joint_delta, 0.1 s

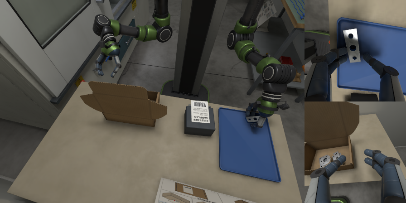R joints 52 -8 124 69 -107 45, 454 -395 956, 82 0 -57, 0 -100 0, 44, tips 0 -31 145, 12 30 147, -12 30 147. L joints 14 -6 115 7 -71 170, 473 308 822, -2 0 -100, 100 8 -2, 38, tips 0 28 145, 12 -27 146, -12 -27 147. Torso joints 604. Base. Camera 916 -29 1472, -55 -18 -82, -25 97 -4

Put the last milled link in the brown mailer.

R501500500500500500501t500500500i500500500m500500501 L500502499500500500499t500500500i500501500m500501500 B500500500
